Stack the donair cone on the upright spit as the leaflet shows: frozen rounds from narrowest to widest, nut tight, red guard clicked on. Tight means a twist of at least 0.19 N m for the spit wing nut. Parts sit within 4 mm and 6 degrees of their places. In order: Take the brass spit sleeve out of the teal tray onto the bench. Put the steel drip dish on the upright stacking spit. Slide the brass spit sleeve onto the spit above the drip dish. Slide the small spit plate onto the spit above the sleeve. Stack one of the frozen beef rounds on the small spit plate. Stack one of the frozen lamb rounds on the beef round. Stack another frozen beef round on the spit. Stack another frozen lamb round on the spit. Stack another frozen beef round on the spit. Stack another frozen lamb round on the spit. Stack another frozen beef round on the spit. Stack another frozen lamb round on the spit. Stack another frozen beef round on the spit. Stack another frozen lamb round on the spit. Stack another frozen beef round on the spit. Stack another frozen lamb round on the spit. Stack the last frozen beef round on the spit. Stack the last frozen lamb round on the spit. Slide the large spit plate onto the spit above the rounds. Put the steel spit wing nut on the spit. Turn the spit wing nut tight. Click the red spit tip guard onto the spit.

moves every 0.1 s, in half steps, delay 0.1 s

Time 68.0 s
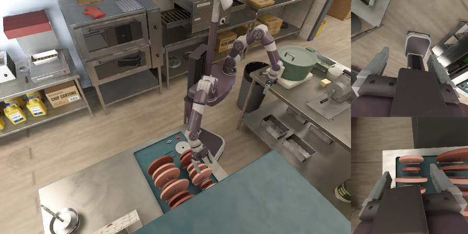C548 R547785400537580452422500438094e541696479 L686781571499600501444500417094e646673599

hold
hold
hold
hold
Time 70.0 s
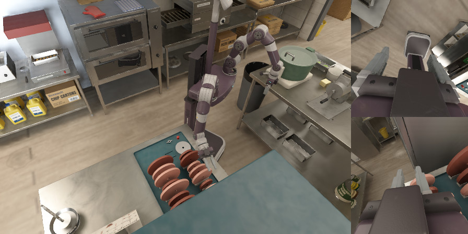C548 R557790399530530410405514473030e545707475 L685781571499600501444500417094e647673598

R517508504478528487500
R520510505482530486500
R520512507484530487500
R517510508489528490500
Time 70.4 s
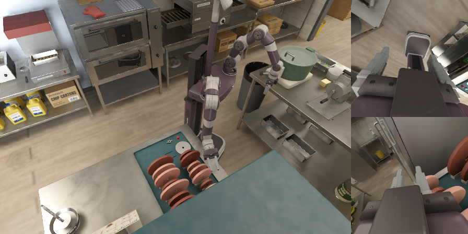C548 R561793400509512401403521493030e557719470 L685781571499600501444500417094e647673598

R517510508494526491500
R517514508498530490500
R519518510502534491500
R521518509509536494500
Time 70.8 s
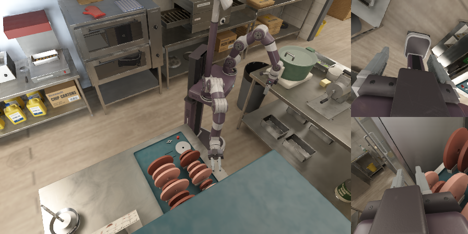C548 R564796401491510401404527511030e567722470 L685781571499600501444500417094e647673598

R519518512513536493500
R518518512517534494500
R516518513519532495500
R515518511521530495500
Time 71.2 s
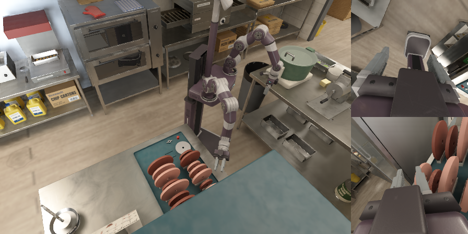C548 R568801404464523410413527541030e585722472 L685781571499600501444500417094e647673598

R515516511523530494500
R513516511526528495500
R514514513526528495500
R512514513525528494500
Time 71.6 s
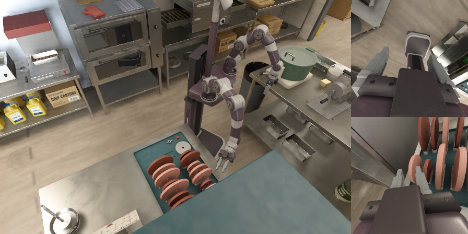C548 R571805406447540425425520563030e592719474 L685781571499600501444500417094e647673598

R512514513525526494500
R510514514527526493500
R510514514527526493500
R508514514527526493500
